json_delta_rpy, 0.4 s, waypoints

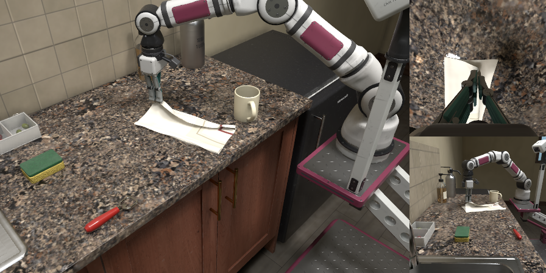R 846 384 70, 0 0 -100, 39 -92 0, 2. Camera 15 989 669, 57 -56 -60, -71 -71 -1

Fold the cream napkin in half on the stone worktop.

{"arm": {"position": {"x": 25.0, "y": -23.7, "z": -26.9}, "rotation": {"roll": 0.0, "pitch": -0.3, "yaw": -7.0}, "grip": 0.00}}
